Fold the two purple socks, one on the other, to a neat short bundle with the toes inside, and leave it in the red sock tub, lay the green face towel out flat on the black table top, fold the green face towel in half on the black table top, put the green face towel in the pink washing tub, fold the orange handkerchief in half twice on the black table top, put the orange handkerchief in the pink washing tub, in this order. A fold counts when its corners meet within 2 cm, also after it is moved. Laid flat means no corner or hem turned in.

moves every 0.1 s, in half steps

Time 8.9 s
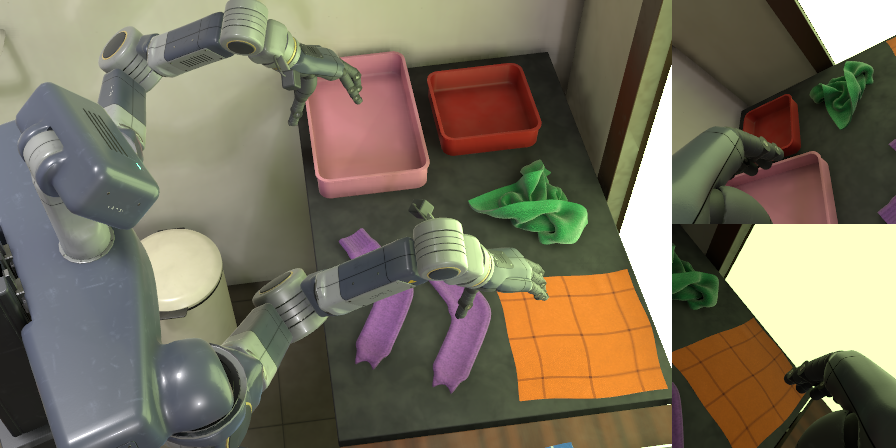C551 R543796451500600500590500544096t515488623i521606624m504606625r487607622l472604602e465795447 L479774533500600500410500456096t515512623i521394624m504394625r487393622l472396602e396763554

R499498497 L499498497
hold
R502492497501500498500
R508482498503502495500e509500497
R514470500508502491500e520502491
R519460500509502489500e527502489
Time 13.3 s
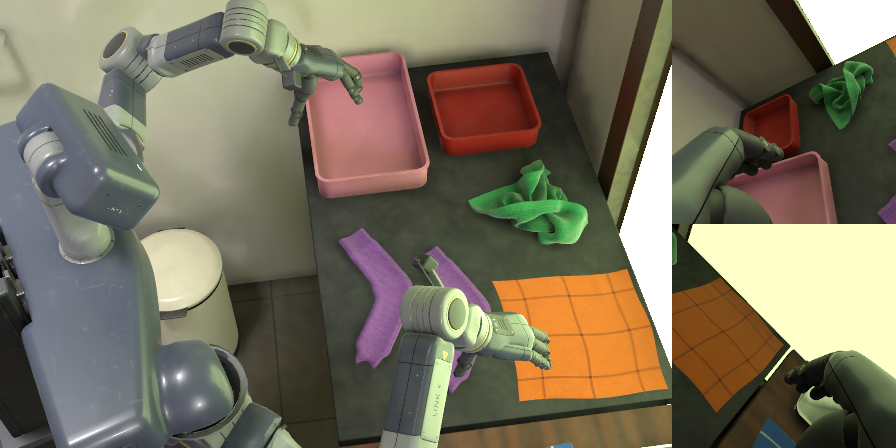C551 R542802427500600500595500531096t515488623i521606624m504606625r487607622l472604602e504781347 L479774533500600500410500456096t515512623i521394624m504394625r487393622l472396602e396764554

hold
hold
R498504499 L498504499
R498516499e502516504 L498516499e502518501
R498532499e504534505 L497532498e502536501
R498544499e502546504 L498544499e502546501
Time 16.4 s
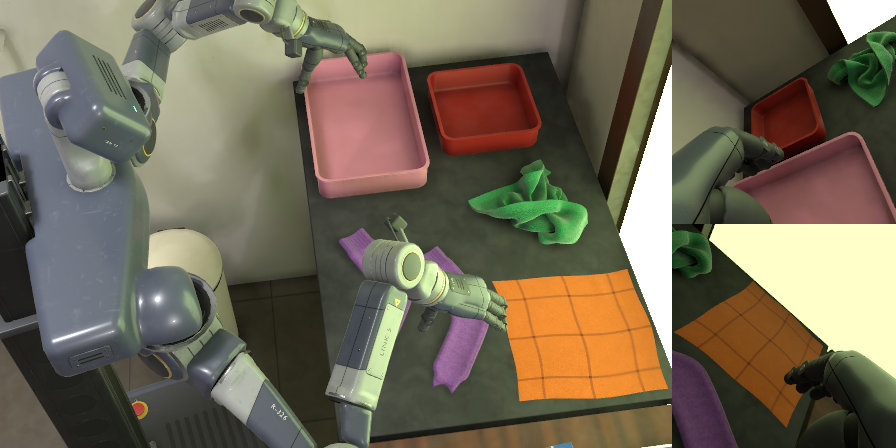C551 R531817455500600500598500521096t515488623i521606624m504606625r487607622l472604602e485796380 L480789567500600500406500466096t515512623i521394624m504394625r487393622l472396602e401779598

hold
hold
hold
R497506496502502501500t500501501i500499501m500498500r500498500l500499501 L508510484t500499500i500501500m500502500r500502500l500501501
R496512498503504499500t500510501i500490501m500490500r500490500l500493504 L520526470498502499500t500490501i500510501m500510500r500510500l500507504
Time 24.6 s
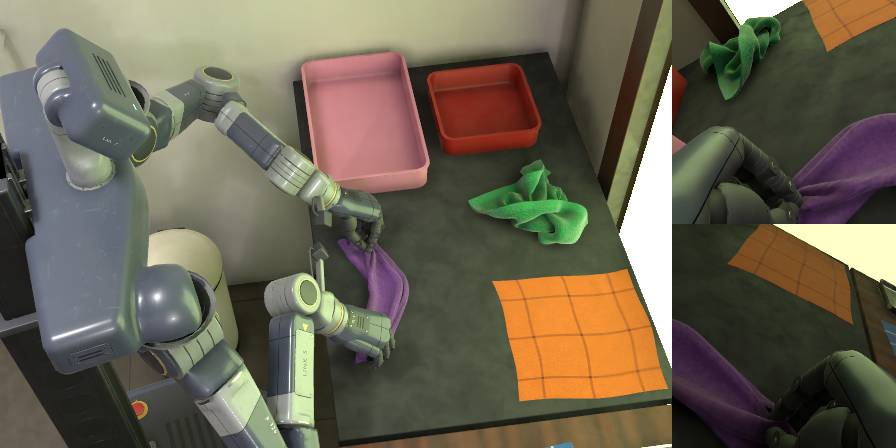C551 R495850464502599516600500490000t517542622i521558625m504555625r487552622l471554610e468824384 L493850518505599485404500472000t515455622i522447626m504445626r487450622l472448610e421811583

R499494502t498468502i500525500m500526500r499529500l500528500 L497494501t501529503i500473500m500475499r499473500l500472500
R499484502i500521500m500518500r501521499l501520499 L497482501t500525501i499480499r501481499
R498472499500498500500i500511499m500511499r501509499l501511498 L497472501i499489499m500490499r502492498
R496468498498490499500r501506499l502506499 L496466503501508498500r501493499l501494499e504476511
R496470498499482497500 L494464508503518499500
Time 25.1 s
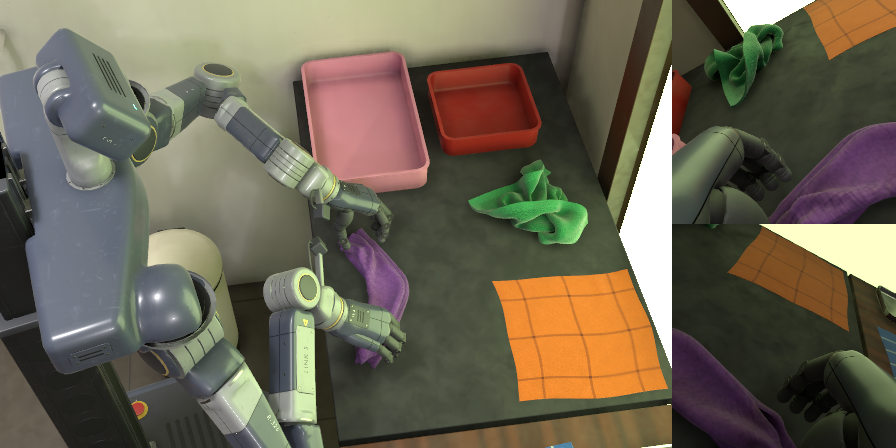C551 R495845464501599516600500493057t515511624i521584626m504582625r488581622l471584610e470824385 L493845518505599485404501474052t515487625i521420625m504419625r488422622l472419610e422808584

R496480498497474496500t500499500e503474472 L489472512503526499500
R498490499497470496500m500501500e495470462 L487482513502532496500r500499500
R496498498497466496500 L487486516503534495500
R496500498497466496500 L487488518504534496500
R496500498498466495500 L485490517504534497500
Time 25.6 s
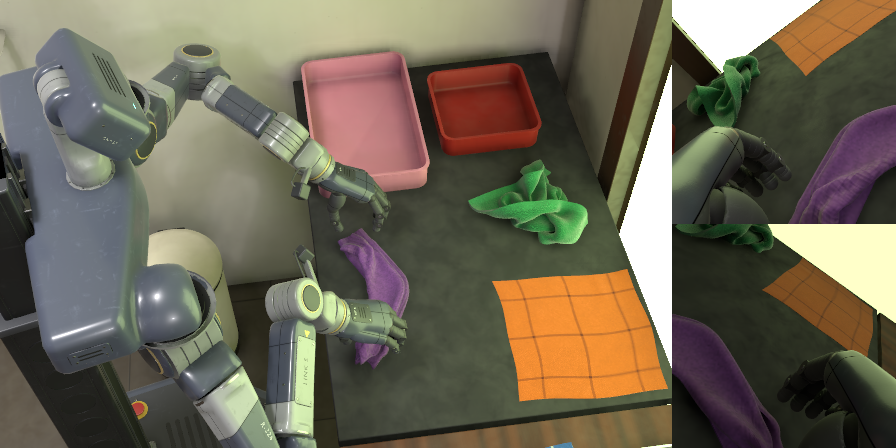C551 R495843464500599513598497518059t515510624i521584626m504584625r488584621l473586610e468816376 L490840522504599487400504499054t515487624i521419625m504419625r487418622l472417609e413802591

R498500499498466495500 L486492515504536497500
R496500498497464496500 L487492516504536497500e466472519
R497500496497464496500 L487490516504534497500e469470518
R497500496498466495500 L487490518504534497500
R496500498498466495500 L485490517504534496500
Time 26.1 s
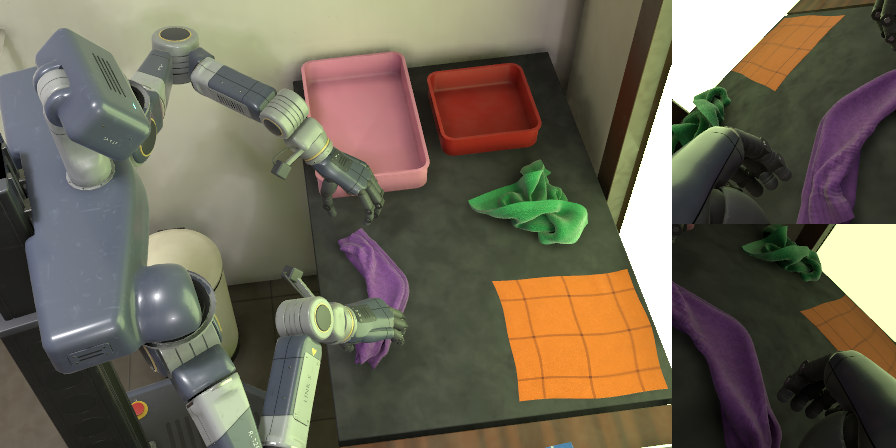C551 R494843463501599511587494550059t515510624i521584626m504584625r488584621l473586610e462808367 L487838527502599489405506532054t515487624i521419625m504419625r487418622l472417609e404795595

R496500498497466496500 L486490515504534496500
R496500498497466496500e500452478 L487490516504536497500
R498500499497466496500 L487490516504536497500
R496500498497466496500 L487490516504534497500
R496500498497466496500 L485490517504534496500e491498500
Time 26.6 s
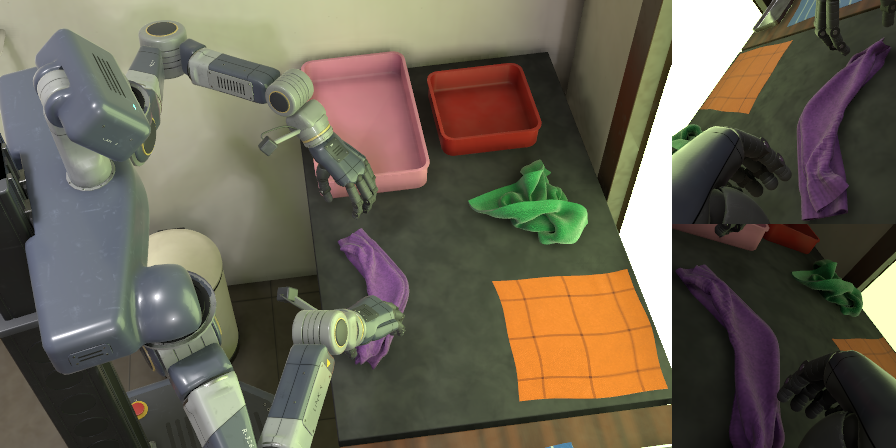C551 R494843463501600508563493577059t515510624i521584626m504584625r488584621l473586610e462796361 L483835532503600492423507563054t515487624i521419625m504419625r487418622l472417609e399793596

R497500496498466495500 L486490515503534495500e494502499
R496500498500470496500 L488490514502532496500e500500500
R498500499499476497500 L490492511503526499500e504502500
R498498499499480497500 L491494509503520499500e505504498
R498498499499486497500 L493496505503514499500e503504499
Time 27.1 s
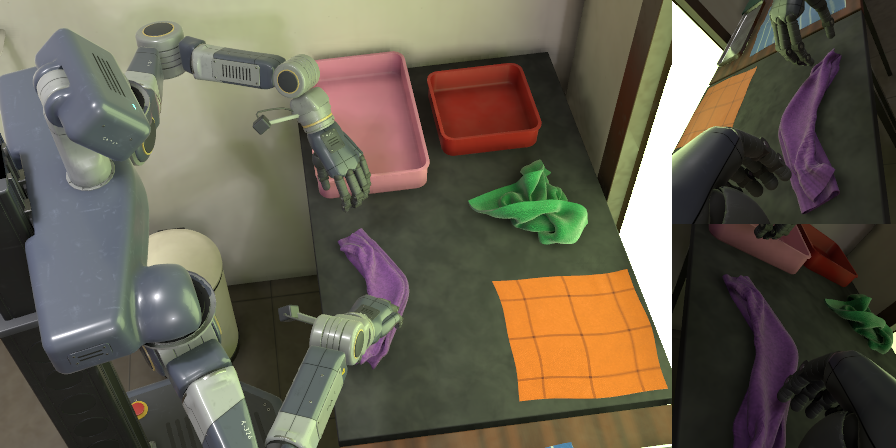C551 R494844463503600507541492591059t515510624i521584626m504584625r488584621l473586610e463786360 L481833535504600494442507581054t515487624i521419625m504419625r487418622l472417609e398794596

R496500498 L496498503501508498500e503502499
R496500498500498500500
L498500499
hold
hold
hold
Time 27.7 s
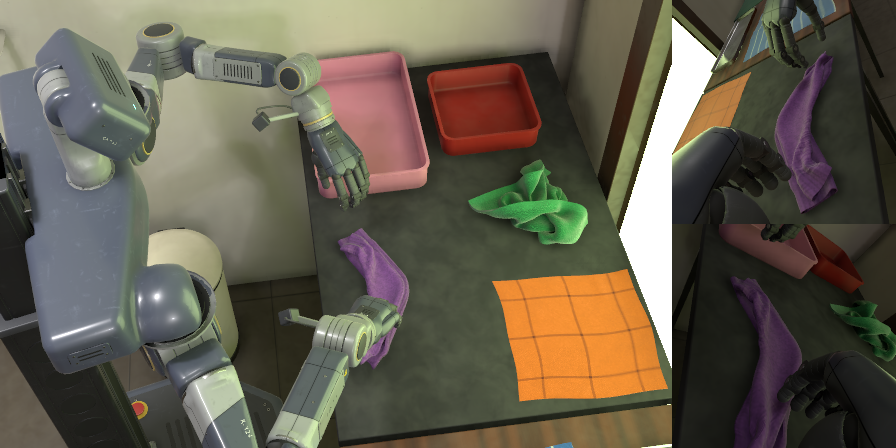C551 R493844463503600507538492592059t515510624i521584626m504584625r488584621l473586610e463785359 L480833536504600494445507583054t515487624i521419625m504419625r487418622l472417609e398794596

R497514501t500506500i500496500m500495500r500495500l500496500
R496528503
R496536503i500495500m500495500r500495500
R496534503t500504500i500495500m500495500r500495500l500497499
R495530502t500504500i500495500m500495500r500495500
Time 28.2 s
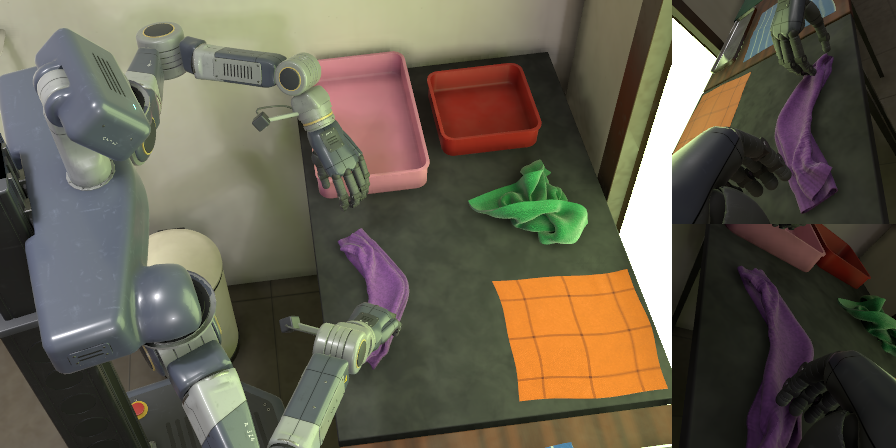C551 R493851463503600507538492592048t515515624i521579626m504578625r488578621l473582610e463791360 L480833536504600494445507583054t515487624i521419625m504419625r487418622l472417609e398794596

R496524503i500495500m500495500r500495500l500497500
R499514502t500504500i500494500m500495500r500495500l500494500
R501508503i500494500m500495500r500495500
Ri500494500m500495500r500495500
R503506504t501505500i500494500m500495500r500495500l500495500
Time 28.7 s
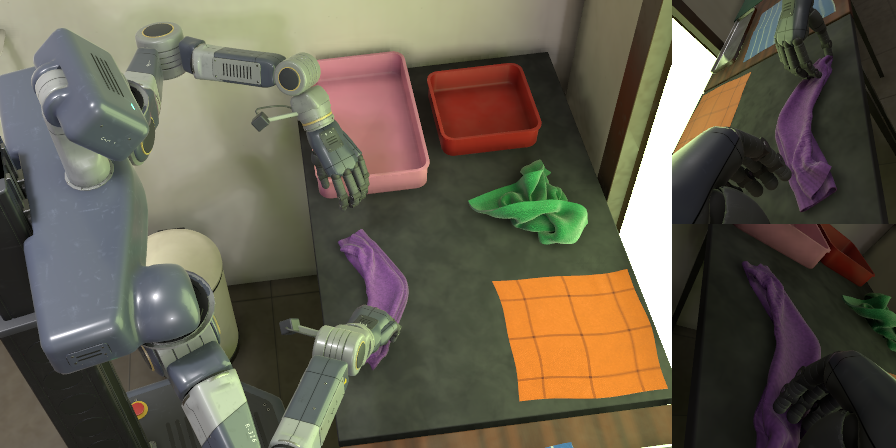C551 R493853464503600507539493592038t514517624i521571626m504570625r488570621l473574609e464793361 L480833536504600494445507583054t515487624i521419625m504419625r487418622l472417609e398794596

R503506504500500500500i500494500m500495500r500495500l500495500
R500506504t500505500i500494500m500495500r500495500l500495500
R500506504t500505500i500493500m500495500r500495500l500495500
R501506503t500505500i500493499m500495500r500495500l500495500
R501506503t501505500i500493499m500495500r500495500l500495500
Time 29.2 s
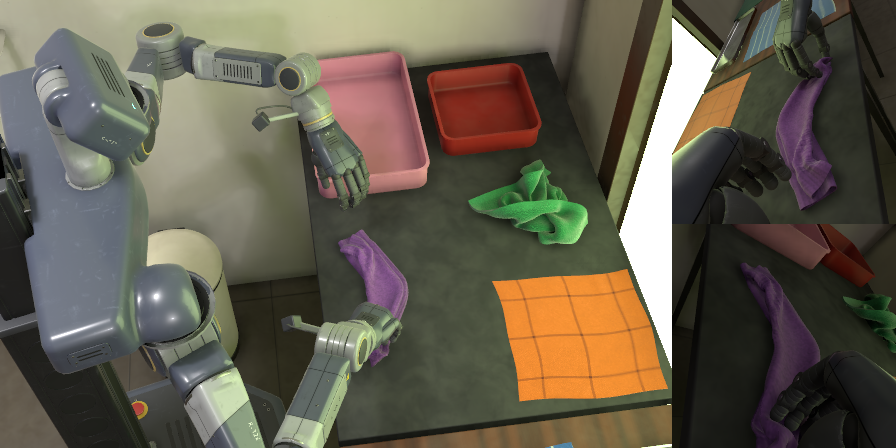C551 R493853465503600507538493592027t514522624i521563626m504563625r488564621l473568609e465794362 L480833536504600494445507583054t515487624i521419625m504419625r487418622l472417609e398794596

Rt501506500i500493499m500495500r500495500l500495500
R501506503t501506500i500495500m500496500r500495500l500495500
R501506503t500506500i500495500m500496500r500495500l500495500
R501506503t500506500i500495500m500496500r500495500l500495500
R501506503t500506500i500495500m500496500r500495500l500495500
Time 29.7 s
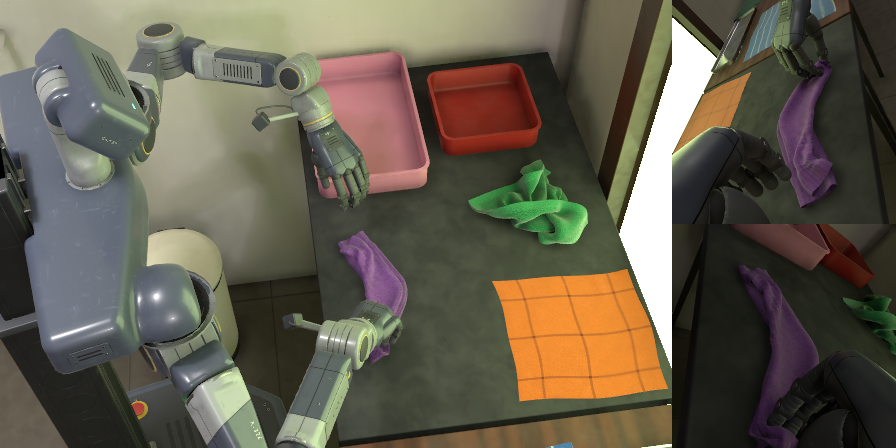C551 R494853467503600507539492592011t515529625i521554625m504556625r488555622l472559609e466794363 L480833536504600494445507583054t515487624i521419625m504419625r487418622l472417609e398794596

R501506503t500507500i500495500m500496501r500495500l500495500
Rt500507499i500495499m500496500r500495500l500495500
R500508500t500509499i500495499m500495500r500495500l500495500
Rt500504499m500495500l500495500
Ri500499500m500495500
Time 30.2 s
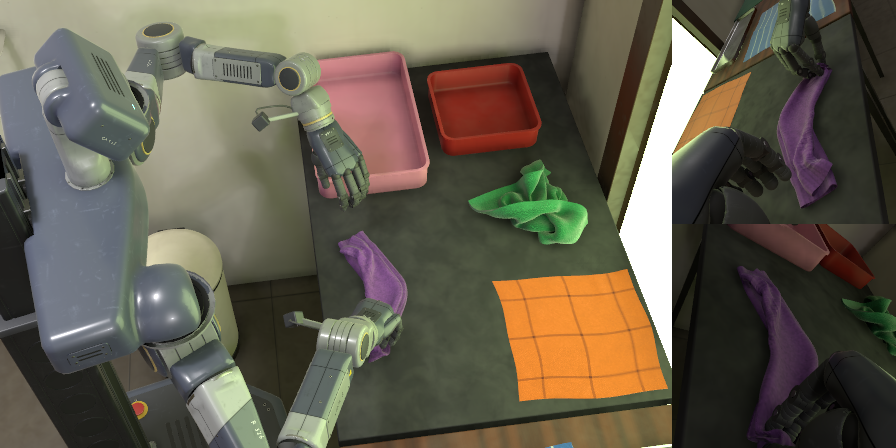C551 R494853468503600507538492592004t515531626i521550625m504551626r488548622l472551609e467795364 L480833536504600494445507583054t515487624i521419625m504419625r487418622l472417609e398794596

Rt501513497i499495499m500498499l501497500
R499506497497500501500t502526492i499489496m500496497
R500494504494498504500t504537485i498483492m501493495
R502478514488496505500t504537483i498482491m501492495e550470530
R506460528480492508500i497481491m501491495e578450550
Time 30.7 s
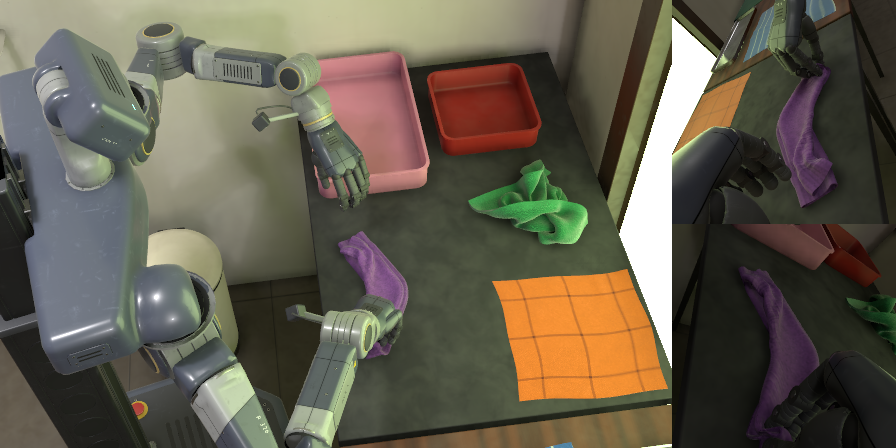C551 R495851469501600502537497593001t516535625i521551626m504550625r488547622l473549609e472792367 L480833536504600494445507583054t515487624i521419625m504419625r487418622l472417609e398794596

R505452538473490509500e593436574 L497498501
R505458547469486509500
R505470552469484509500i498479491
R505484552469482509500t504534484
R505496552467480508500
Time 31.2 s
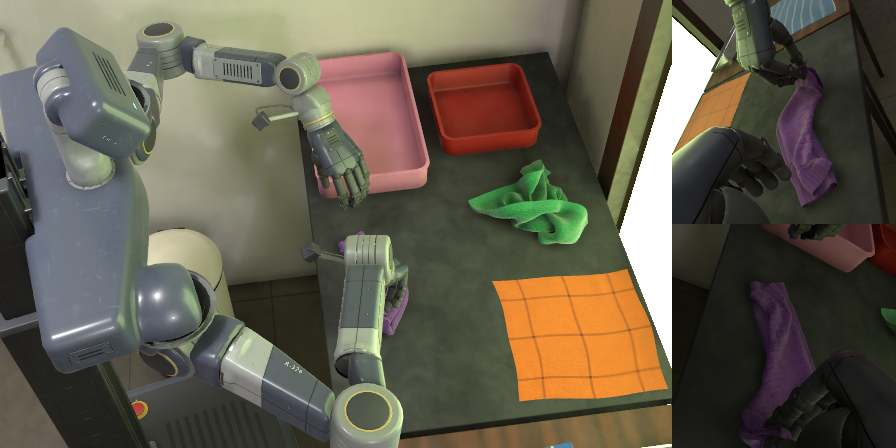C551 R496842480494596474524527593000t516535625i521551626m504550625r488547622l473548609e495778391 L480833536504600494445507583054t515487624i521419625m504419625r487418622l472417609e398794596

R507506553468480506500m501490496
R505514552471480503500
R503520547474482503500t504535483i497480490
R503520539477484502500i497479490m501491495e512498591
R500516527483488503500t503536483e506500568
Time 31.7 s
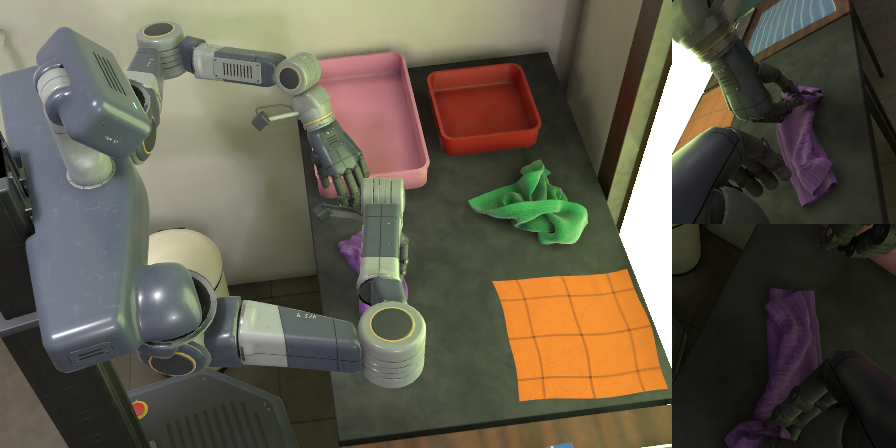C551 R498846493496586448506552585000t516535625i522551626m504549626r488547622l473548609e503775420 L480833536504600494445507583054t515487624i521419625m504419625r487418622l472417609e398794596

R501508516490492502500e502502541
R500504504496496500500
hold
hold
hold
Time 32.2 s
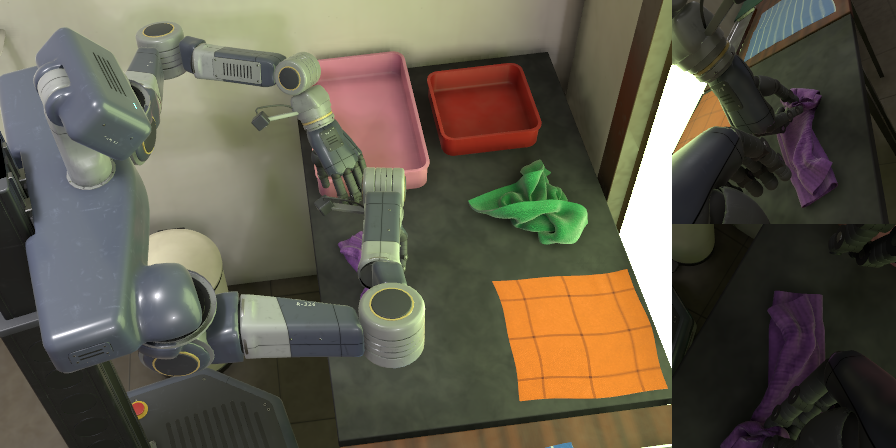C551 R499847495498583444503556583000t516536625i522551626m504549625r488547622l473548609e503776426 L480832536504600494445507583054t515487624i521419625m504419625r487418622l472417609e398794596

hold
hold
hold
R499500497
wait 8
R499498502t503534484i497479490l500501500
R498496504t501523491i498490496m501500498r499507501l498506501
R498494504t500500498i499509500m500511500r499519501l497520502
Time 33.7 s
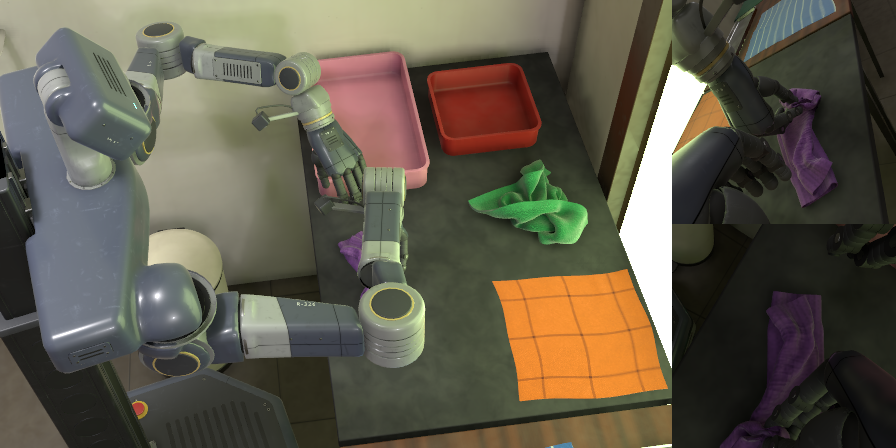C551 R499847495498583444503556583000t516536625i521552626m504550625r487548622l472550609e503776426 L480833536504600494445507583054t515487624i521419625m504419625r487418622l472417609e398794596

R500494504t499483500i500520501m500523502r499527500l499526500
R499494506t499478500i500523499m500525500
R496492507t499480500i500519498r501511499
R495488513t500492500i500509499m500508499r501505499l501506499
R496482521t500499500i500502500m500501500
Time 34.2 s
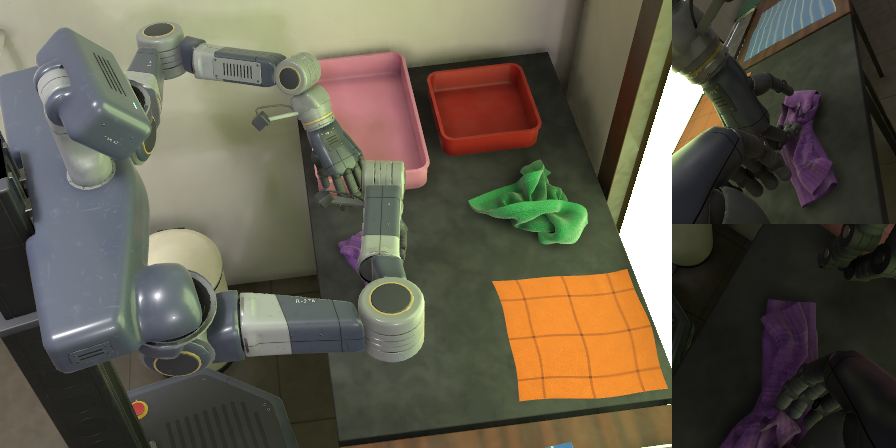C551 R498845498498583444503556583046t515516624i521577625m504577625r487575622l472576609e503775428 L480833536504600494445507583054t515487624i521419625m504419625r487418622l472417609e398794596

R496470521507504499500l501503500
R497458514516508499500
R501450498524510496500e500480451
R501446480529512497500e498480425
R502450461530518495500e491486406
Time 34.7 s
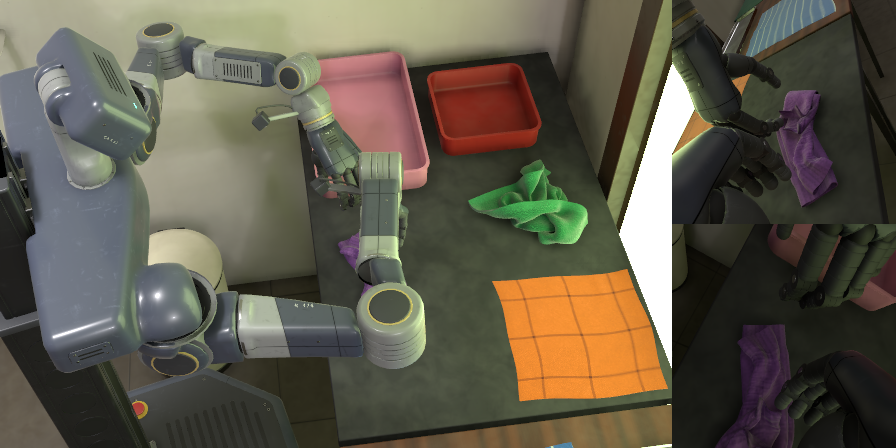C551 R498834500496591459510542590044t515517624i521576626m504576626r487577621l472579609e502771420 L480833536504600494445507583054t515487624i521419625m504419625r487418622l472417609e398794596

R505460446528522494500e483494395
R507474428523524494500e473502385
R512484414520526492500e460504379
R512492405517528493500e448508382
R510496400517530493500e432512378 L499502497
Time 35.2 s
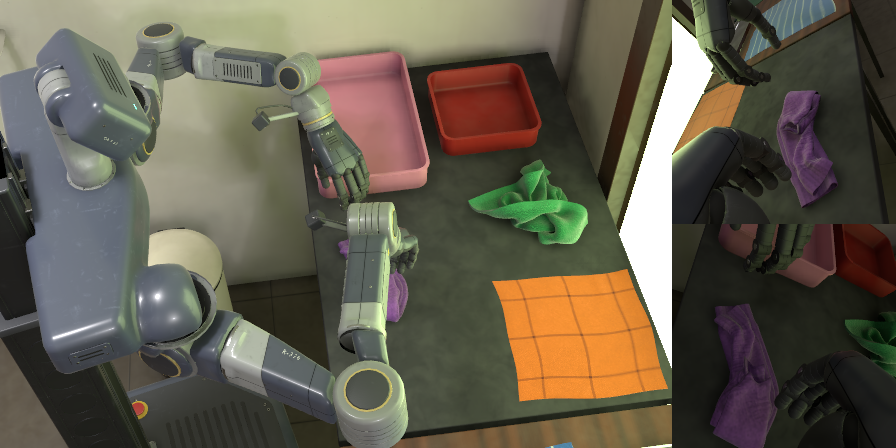C551 R501828484496598479531521593044t515517624i521576626m504576626r487577621l472579609e493771389 L480833536504600494445507583054t515487624i521419625m504419625r487418622l472417609e398794596

R511498398515530492500e419514385 L504510488
R512500396515530492500e404518393 L512520477
R512498396515530492500 L516530468
R513496399515530492500 L521534463
R512498401515530492500 L518532464e534506490
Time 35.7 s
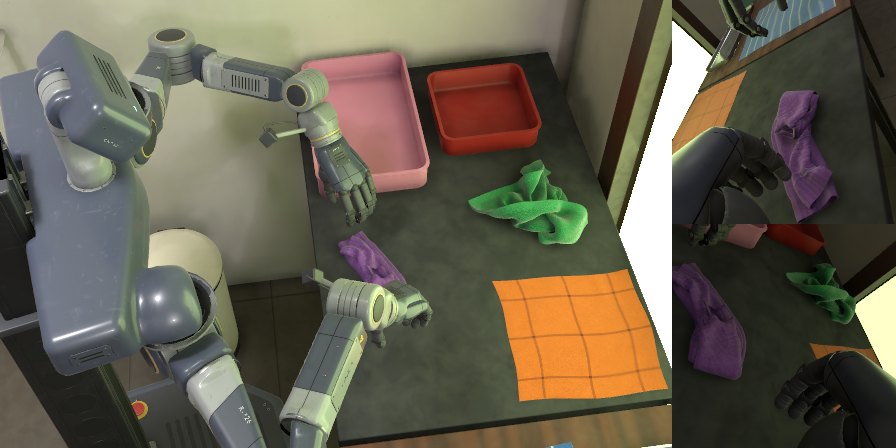C551 R505827454500600497559503580044t515517624i521576626m504576626r487577621l472579609e465777360 L484839530504600494445507583054t515487624i521419625m504419625r487418622l472417609e404797595

R510498404513528491500 L514526471
R508498417511526492500 L511520479
R506500434509520496500e414516479 L507514486
R504500462505510498500e453506492 L503506495
L499502497
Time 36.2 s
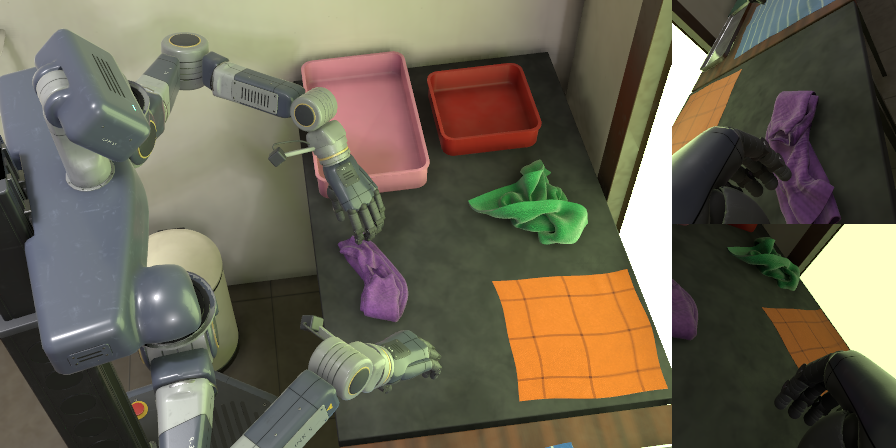C551 R507827435506600506574491567044t515517624i521576626m504576626r487577621l472579609e439783351 L487844524504600494445507583054t515487624i521419625m504419625r487418622l472417609e409798593

R498498499 L498500499
hold
R497498501 L498500499t500496500i500504500m500504500r500504500l500503500
L497512496t500495500i500505500m500505500r500505500l500504500
L496526494t500495500r500505500
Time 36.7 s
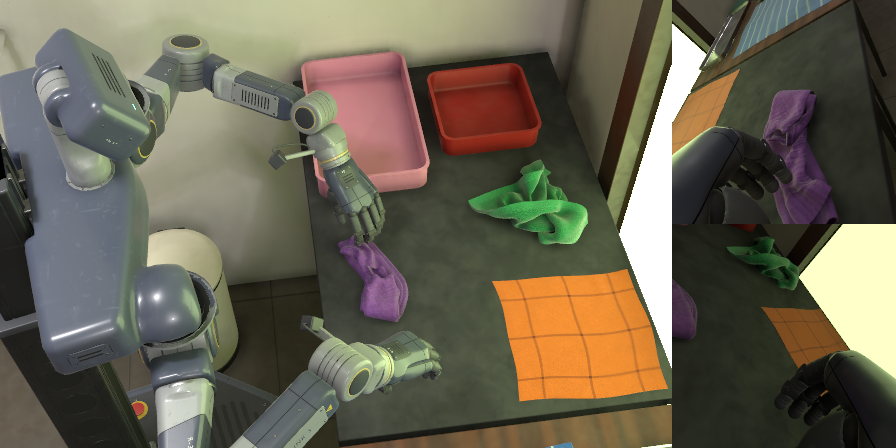C551 R507827435506600506574491567044t515517624i521576626m504576626r487577621l472579609e439783351 L487846524504600494445507583046t515484625i521423626m504423625r487422622l472420609e409799593

L497532492t500496500i500505500m500505500r500505500l500504500
L498532490t500496500i500505500m500505500r500505500l500504500
L497530492t500496500i500505500m500505500r500505500l500504500
L498522495t500496500i500505500m500505500r500505500l500504500
L498512495t500496500i500506500m500505500r500505500l500504500
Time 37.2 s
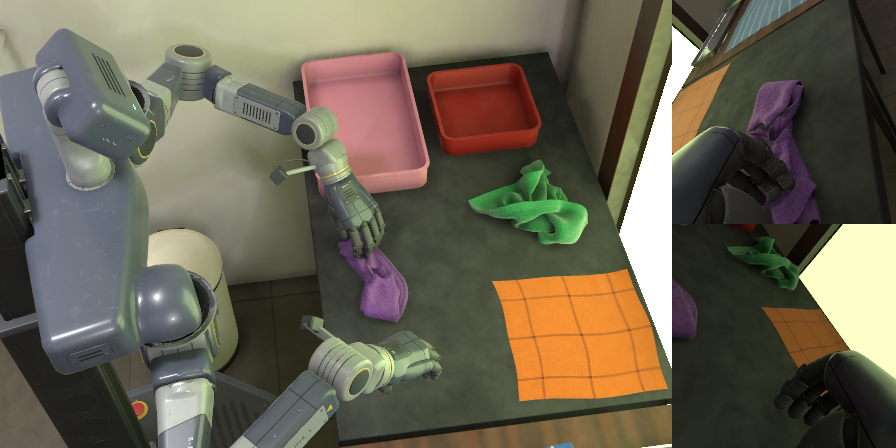C551 R507827435506600506574491567044t515517624i521576626m504576626r487577621l472579609e439783351 L487853522504600494445507583035t515479625i521430626m504430625r487429622l472425609e409804591

L501506494t500495500i500506500m500504500r500505500l500504500
L503506495i500506500m500504501r500505500l500505500
L503506495t500494500i500506500m500504501r500505500l501505500
L501506494t500493500i500506500m500504501r500506500l501506500e510496498
L501506494t500493500i500506500m500505500r500506500l500506500
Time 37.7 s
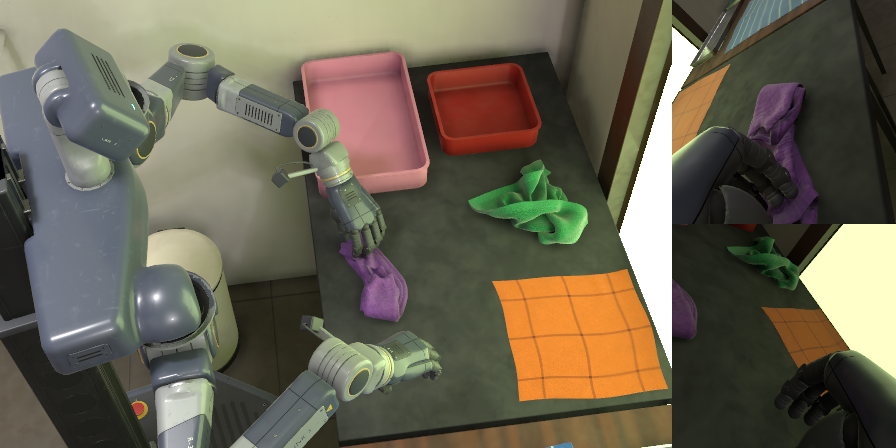C551 R507827435506600506574491567044t515517624i521576626m504576626r487577621l472579609e439783351 L488853520504600494445507583021t515474625i521438626m504437625r487437622l473433610e411803591

L503506495t500493499i500506499m500505500r500506500l500505500
L503506495t500493499i500507499m500504500r500506500l500506500
L501506494t500494500i500506500m500504501r500506500l500506500
L501504494m500503501r500506500l500506500
L500504496t500495500i500505500m500503501r500506500l500506500
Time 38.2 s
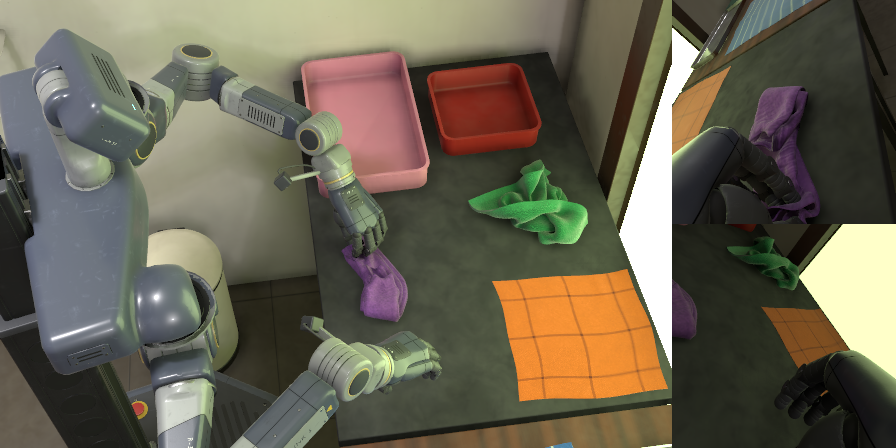C551 R507827435506600506574491567044t515517624i521576626m504576626r487577621l472579609e439783351 L489853518504600494445508583005t515467625i521447625m504446624r487446622l472442610e413803591

L500504496t500494500i500505500m500503501r500506500l500506500
L501504494t500493499i500505499m500503501r500506500l500506500
L503506495m500504501l500506500
Lt500496499m500504501
L498506499t501493499i500501500m500502501
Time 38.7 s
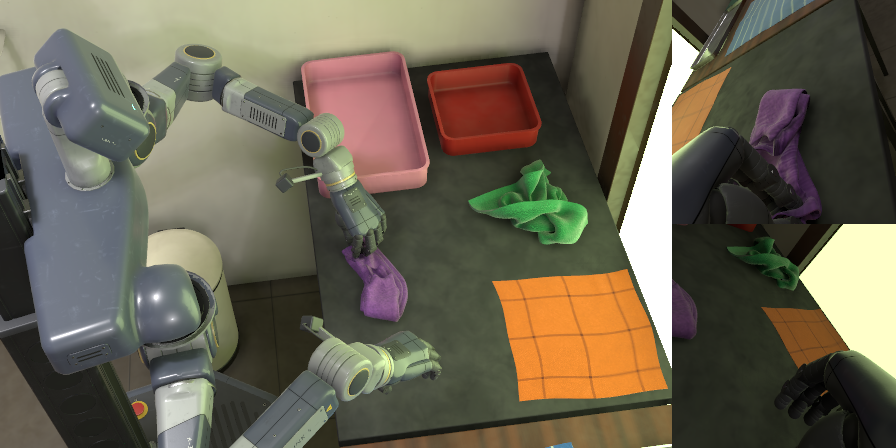C551 R507827435506600506574491567044t515517624i521576626m504576626r487577621l472579609e439783351 L490853517504600494445508583002t514468626i521451625m504451625r487453622l472450610e414803590

Lt502481494i500507497m500501499
Lt503468488i499513494m501504497
L497504501t505461482i498519491m501507496
L501494494503500504500
L504480484508500506500m500508496
